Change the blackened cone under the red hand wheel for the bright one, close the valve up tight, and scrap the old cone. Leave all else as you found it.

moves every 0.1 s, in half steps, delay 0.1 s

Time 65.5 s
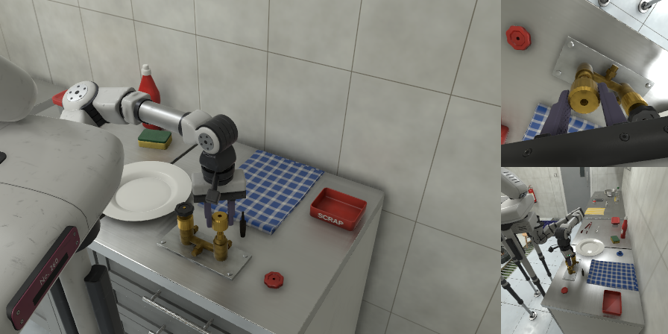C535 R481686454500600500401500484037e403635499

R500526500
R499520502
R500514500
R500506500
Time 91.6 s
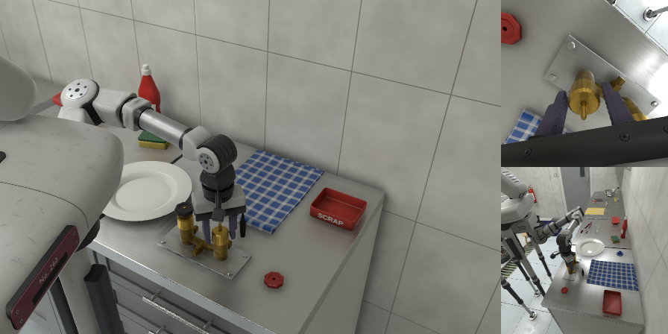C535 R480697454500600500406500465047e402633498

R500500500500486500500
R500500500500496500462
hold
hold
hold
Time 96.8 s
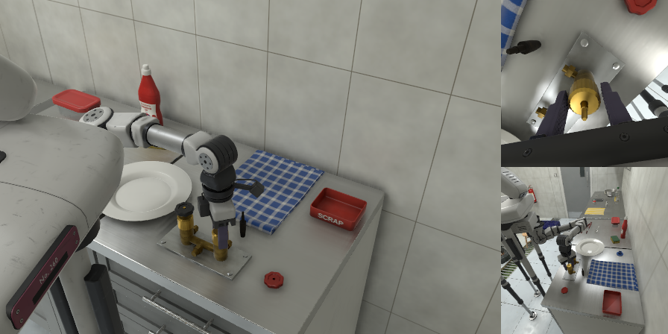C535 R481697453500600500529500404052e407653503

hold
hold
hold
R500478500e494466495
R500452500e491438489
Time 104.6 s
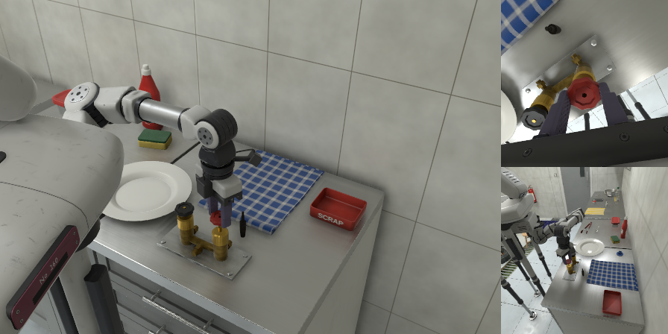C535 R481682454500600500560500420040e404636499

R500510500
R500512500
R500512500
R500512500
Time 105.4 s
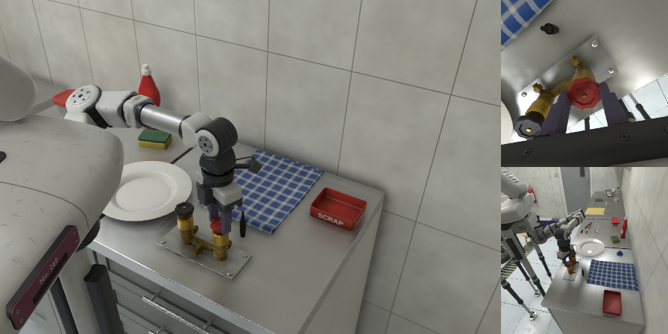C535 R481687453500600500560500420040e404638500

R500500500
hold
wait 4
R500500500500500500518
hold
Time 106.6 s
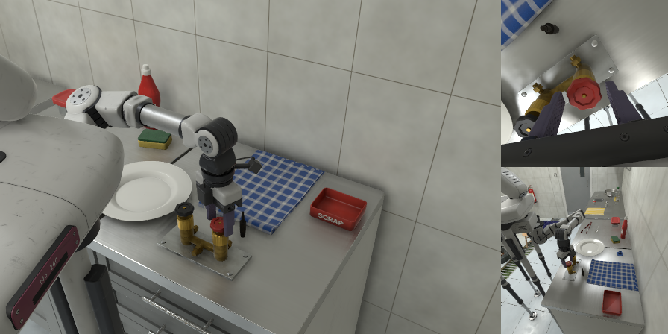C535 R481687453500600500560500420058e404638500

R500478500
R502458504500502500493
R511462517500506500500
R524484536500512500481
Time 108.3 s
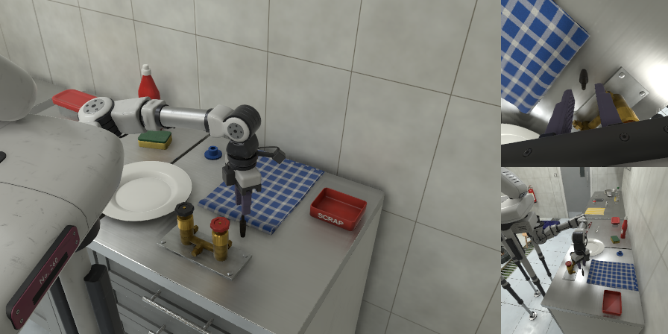C535 R493691474500600500538500407030e409647502

R499536502
R500530500
R500522500
R500512500
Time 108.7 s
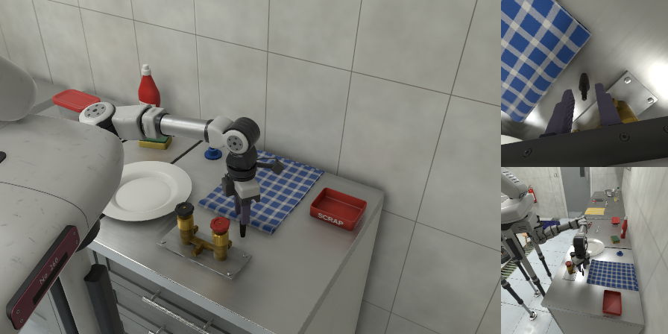C535 R493699474500600500538500407030e408650502

hold
R500500500
R500500500500500500470
hold
hold
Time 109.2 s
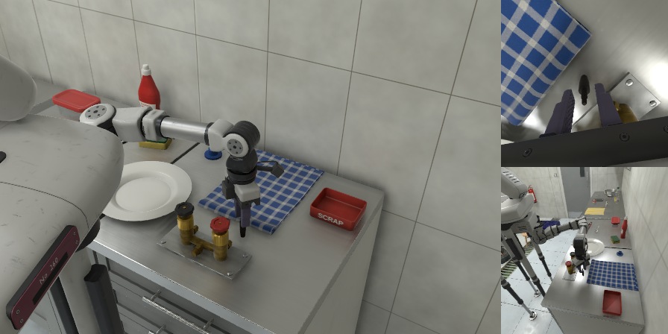C535 R493700474500600500538500407030e408651502

hold
hold
hold
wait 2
R504480501
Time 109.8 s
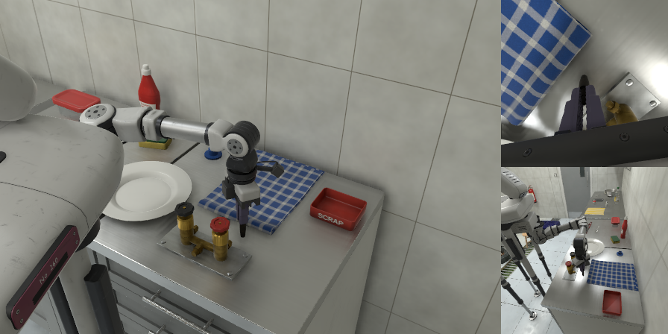C535 R493700474500600500538500407007e408651502

R512462505501500498500
R537464513503502490500
R566478521508504478500
R589488531510504469500
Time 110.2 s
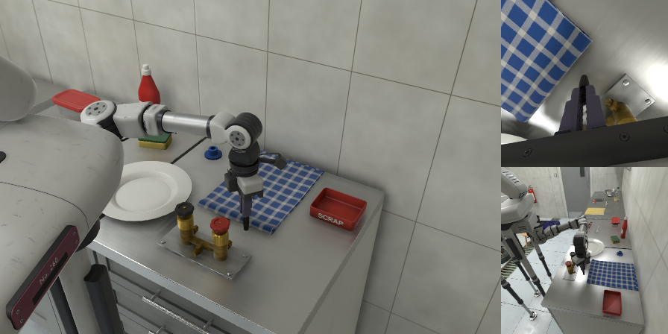C535 R496695475503600501538500407007e410649502

R604490535511504465500
R610490538511504465500
R611490539513504463500
R611488539513504463500
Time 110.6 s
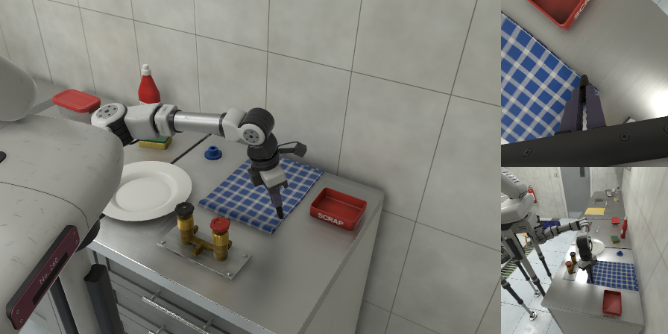C535 R517692482526596508534499406007e416650501

R610488538513504463500
R607488535513504463500
R602488534513504466500
R588490530510504469500
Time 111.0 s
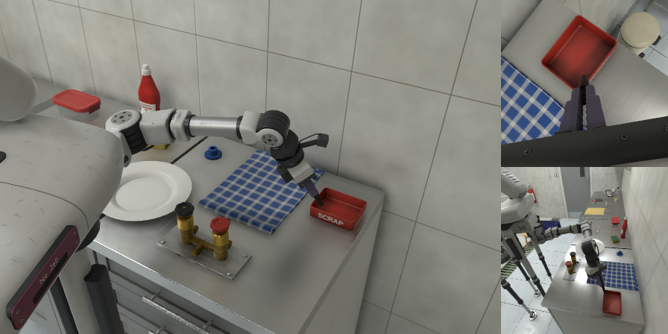C535 R540690490549586515531499405007e424654500

R572494524510504472500
R544508516508504478500
R522518508506502484500
R507516504
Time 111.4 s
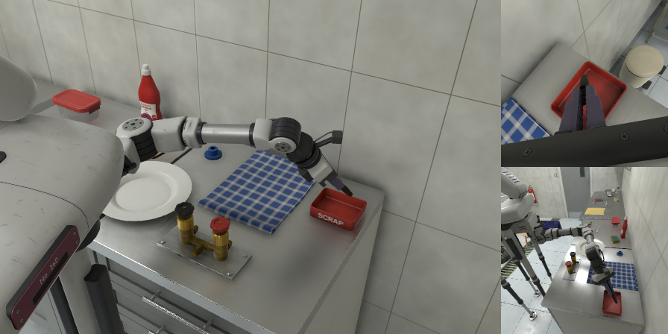C535 R555689496565574519528500404007e429659499

hold
hold
R494522500
R490540502e490530505
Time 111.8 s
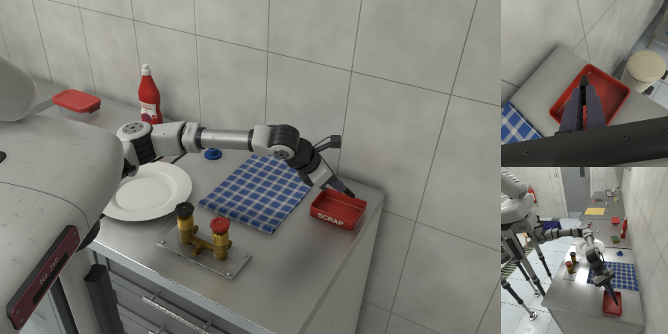C535 R556691496568571520528500404007e429661499

R493544502e492530504
R497534500
R500520500
hold
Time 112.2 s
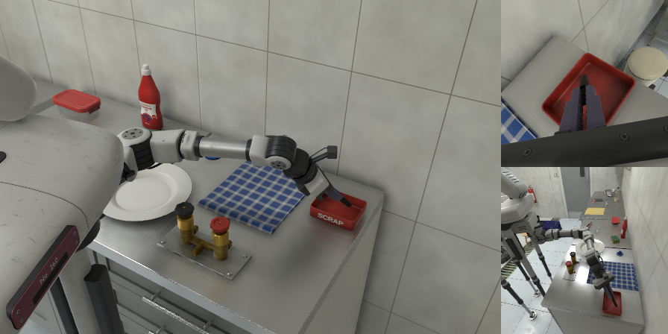C535 R555700496568571520528500404007e427666500

hold
hold
R499500502
R499504502
R500506500
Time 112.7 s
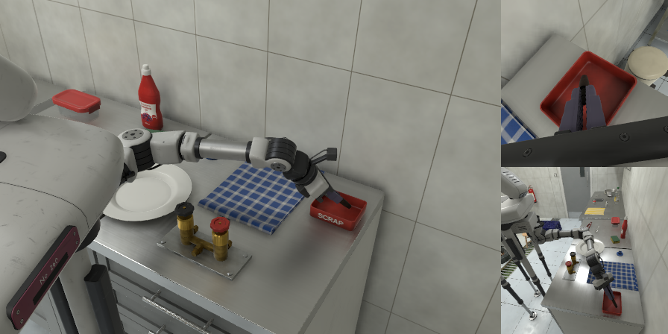C535 R555701496568571520528500404007e427666500

R500508500
R500510500
R500510500
R500508500
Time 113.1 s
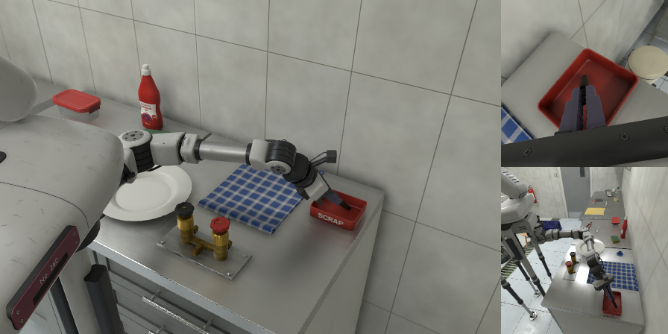C535 R555703496568571520528500404007e427667500

R500510500
R500500500500500500500
hold
hold
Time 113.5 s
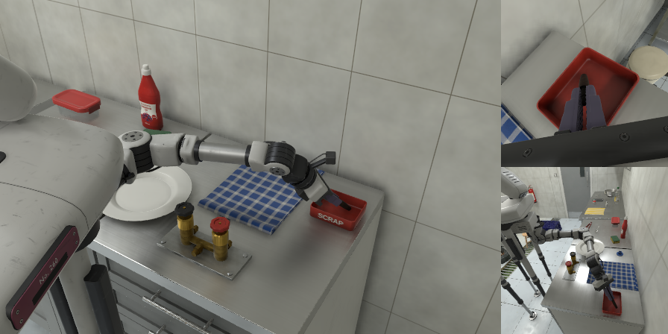C535 R555703496568570520528500404007e427668500

hold
hold
hold
R500500500500500500527
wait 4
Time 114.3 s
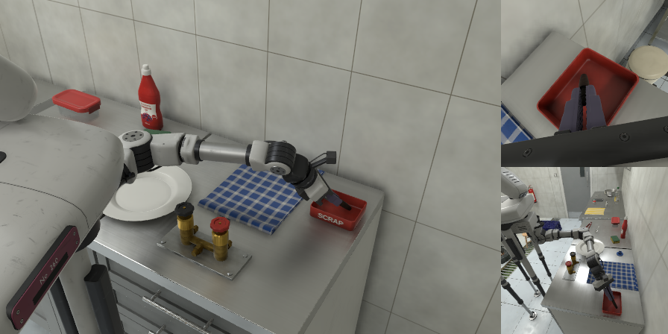C535 R555703496568571520528500404009e427667500

hold
R500498500
R491482498
R483462496
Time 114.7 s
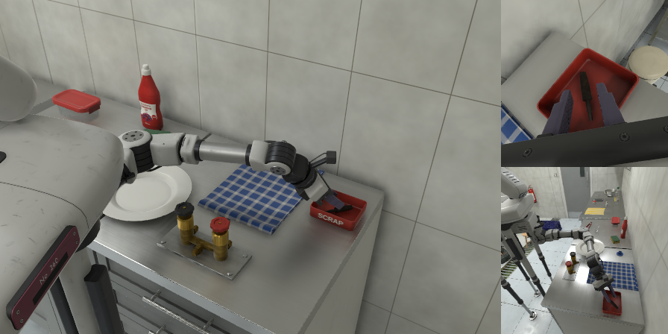C535 R555703496568571520528500404034e427667500

R472442492
R465430489500500500519
R458428488
R456432487500500500530
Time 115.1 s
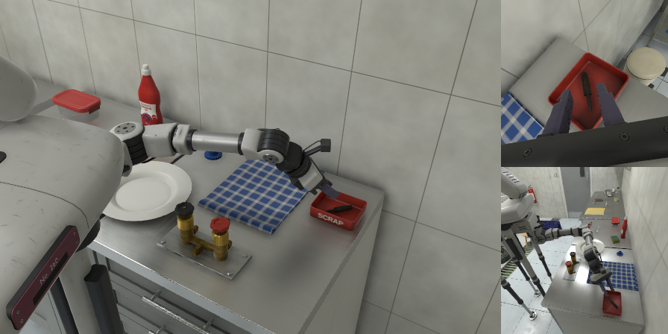C535 R550691495568571520528500404034e422661501

R458444488
R465454489499502502515e471482504
R474464491e483488501
R481476494500500500500
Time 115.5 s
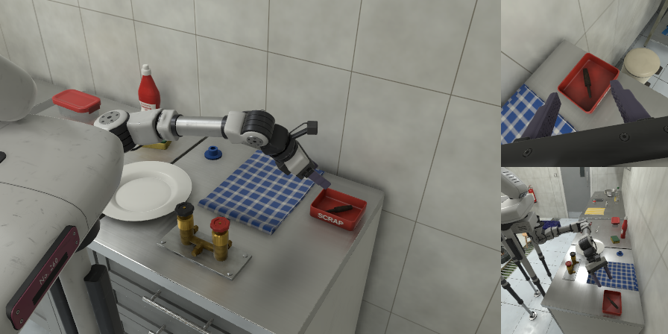C535 R541679492568571520528500404070e415655502

R490488497
hold
R500498500
hold
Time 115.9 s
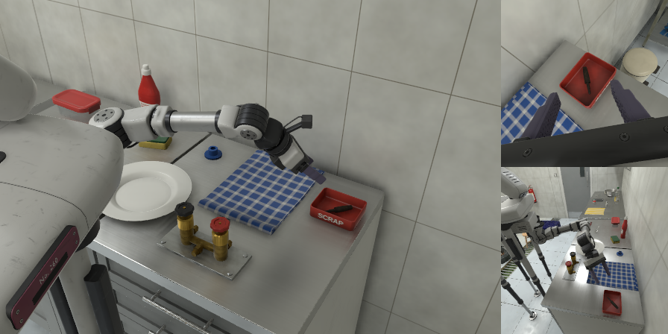C535 R538675491568571520528500404070e413653502

hold
hold
hold
hold
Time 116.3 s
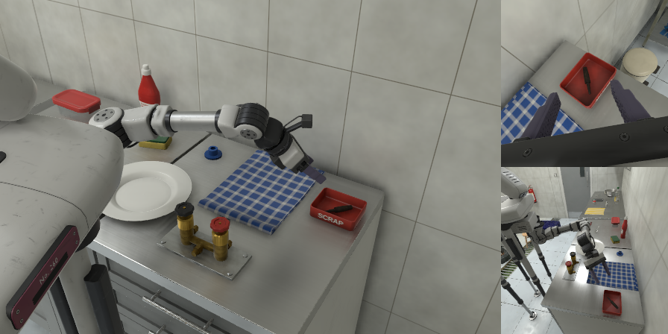C535 R538675491568571520528500404070e413653502

hold
hold
hold
hold
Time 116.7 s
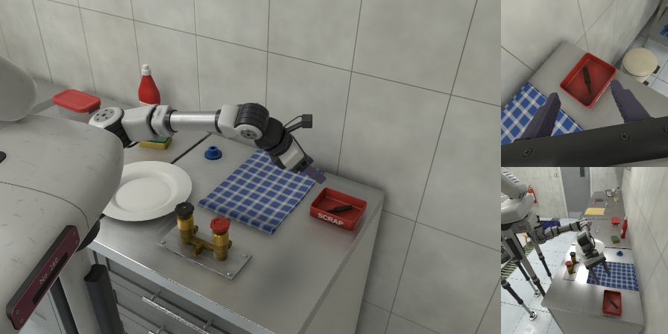C535 R538675491568571520528500404070e413653502

done
